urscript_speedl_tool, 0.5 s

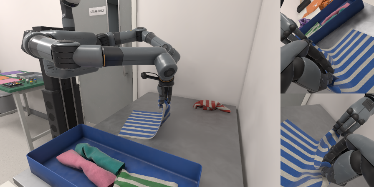R 109 281 699, 1 100 4, 23 -4 97, 0, tips 17 43 122, 24 58 125, 6 57 125, -13 52 121. L 143 280 873, -1 100 -2, 40 2 92, 0, tips 17 -43 121, 24 -57 124, 6 -57 124, -13 -52 121. Base. Camera 1260, 0 32 95, 100 0 0

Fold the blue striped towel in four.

speedl(in_tool([0.122, -0.006, 0.033, 0.00, 0.00, 0.00]), a=5) # right
rq_move(255) # right
set_thumb([0.000, 0.000, 0.000]) # right
set_index([0.000, 0.000, 0.000]) # right
set_middle([0.000, 0.000, 0.000]) # right
set_ring([0.000, 0.000, 0.000]) # right
speedl(in_tool([0.115, -0.023, 0.033, 0.00, 0.00, 0.00]), a=5) # left
rq_move(255) # left
set_thumb([0.000, 0.000, 0.000]) # left
set_index([0.000, 0.000, 0.000]) # left
set_middle([0.000, 0.000, 0.000]) # left
set_ring([0.000, 0.000, 0.000]) # left
set_base([0.000, 0.000, 0.000])
